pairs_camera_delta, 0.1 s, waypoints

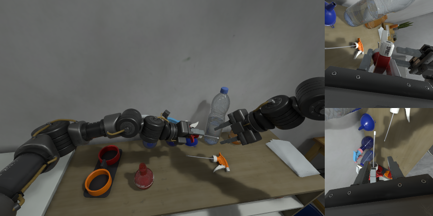R 228 105 540, -49 45 75, 29 89 -35, 44. L 146 109 574, 88 17 45, 48 -45 -75, 32. Camera 629, 0 -83 -56

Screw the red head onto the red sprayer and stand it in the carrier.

R: position x=+30 y=+36 z=+0 rotation rx=+15.1 ry=-13.1 rz=-13.6 grip=+40 | L: position x=-40 y=-11 z=-19 rotation rx=+1.6 ry=-5.3 rz=+15.1 grip=-32
